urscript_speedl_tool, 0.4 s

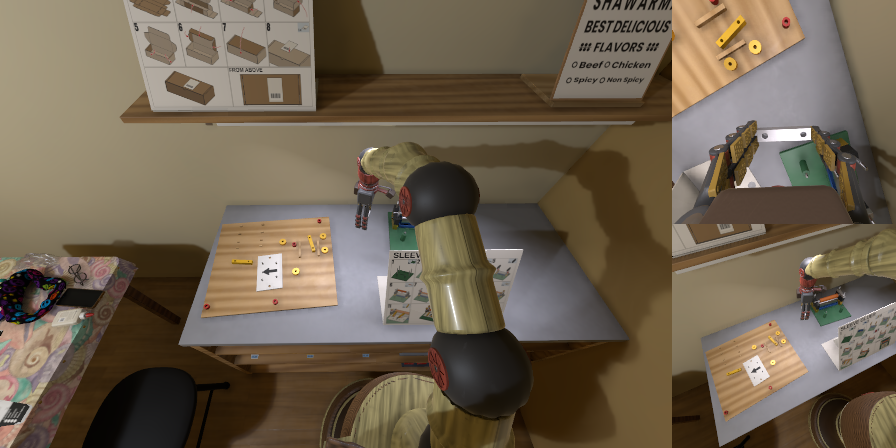R 117 763 629, 3 100 4, 36 -4 93, 83. Base. Camera 932, 0 79 61, 100 0 0

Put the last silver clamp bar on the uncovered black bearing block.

speedl(in_tool([-0.139, 0.175, 0.007, -0.02, -0.01, -0.39]), a=5)
rq_move(113)
set_base([0.000, 0.000, 0.000])
